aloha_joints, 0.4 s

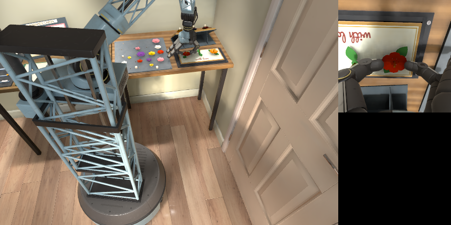R joints 47 55 22 93 -31 37 -113, 670 -377 834, 0 0 -100, -25 97 0, 43, tips 0 -35 159, 30 124 158, 0 31 161, -30 122 160. Torso joints 562. Camera -615 -398 1691, 65 7 -75, 11 -99 0
[0.823, 0.965, 0.387, 1.629, -0.538, 0.651, -1.977, 0.28, 0.000, -0.035, 0.159, 0.030, 0.124, 0.158, 0.000, 0.031, 0.161, -0.030, 0.122, 0.160, 0.562]

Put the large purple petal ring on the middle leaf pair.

[0.823, 0.958, 0.388, 1.633, -0.536, 0.653, -1.977, 0.34, 0.000, -0.038, 0.160, 0.030, 0.125, 0.158, 0.000, 0.036, 0.164, -0.030, 0.126, 0.155, 0.562]
